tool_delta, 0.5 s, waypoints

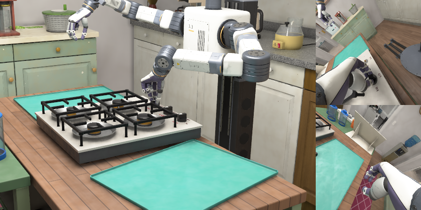R -368 363 2218, 0 100 0, -85 0 -52, 21, tips 15 28 124, 24 65 125, 6 65 125, -10 41 65, -21 39 60. L -2 539 1791, 0 100 1, 49 1 -87, 8, tips 15 -36 125, 23 -59 125, 7 -59 125, -10 -43 56, -22 -42 51. Base. Camera 628, 0 30 95, 100 -1 0

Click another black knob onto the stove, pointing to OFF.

R500500500500500500501t500500500i500500500m500500500r500500499l500500500 L500501513500500500492t501483494i499507497m499511495r500500500l501500501 B500500500
